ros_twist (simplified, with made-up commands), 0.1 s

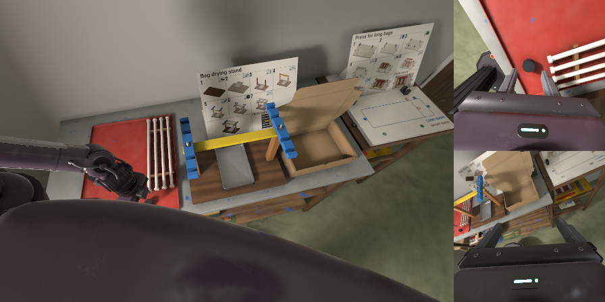R 319 -525 404, 65 42 -64, 33 -91 -26, 110. L 236 373 72, 1 0 -100, 100 7 1, 47. Base. Head 17 60. Camera 115 19 806, 47 15 -87, 30 -96 0

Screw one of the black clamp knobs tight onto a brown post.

right_twist: {linear: {x: 0.000, y: 0.000, z: 0.000}, angular: {x: 0.00, y: 0.00, z: 0.00}}
right_gripper: {position: 0.110}
left_twist: {linear: {x: -0.002, y: 0.002, z: -0.024}, angular: {x: 0.00, y: 0.00, z: 0.00}}
left_gripper: {position: 0.047}
cmd_vel: {linear: {x: 0.000, y: 0.000}, angular: {z: 0.00}}
head: {pan: 0.00, tilt: 0.00}
